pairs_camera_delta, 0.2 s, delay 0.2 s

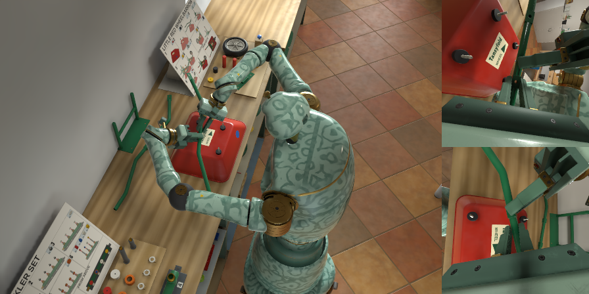R -79 -75 1781, -47 75 47, -87 -31 -37, 16. L -91 -38 1758, 77 1 64, 57 -47 -67, 16. Base. Camera 2391, 0 -59 -80

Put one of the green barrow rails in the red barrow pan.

R: position x=+2 y=-3 z=-2 grip=+16 | L: position x=+0 y=+0 z=+0 rotation rx=+0.0 ry=+0.0 rz=-0.1 grip=-16 | base forward=+0 left=+0 turn_left=+0.0
